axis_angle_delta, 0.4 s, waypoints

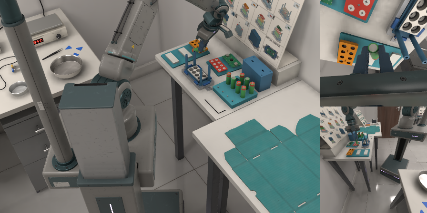R 538 -319 888, 16 24 -96, -83 56 0, 17. Base. Camera -835 -232 1899, 71 6 -70, 2 -100 -6

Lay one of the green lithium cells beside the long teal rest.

position: 3.6 3.3 -2.2; rotation: 0.83 -0.54 0.15 17.1; gripper: 0.0
base: 0.0 0.0 0.0
